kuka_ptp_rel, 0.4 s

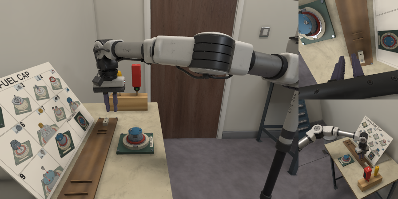R joints -27 103 99 67 74 88 -133, 869 -66 95, -1 0 -100, 100 8 -1, 18. Torso joints 622. Camera 681 565 385, 6 -93 -37, -100 -6 -1

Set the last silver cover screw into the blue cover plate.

PTP_REL {A1 11.04, A2 -3.97, A3 2.08, A4 -15.70, A5 1.48, A6 0.04, A7 4.46}
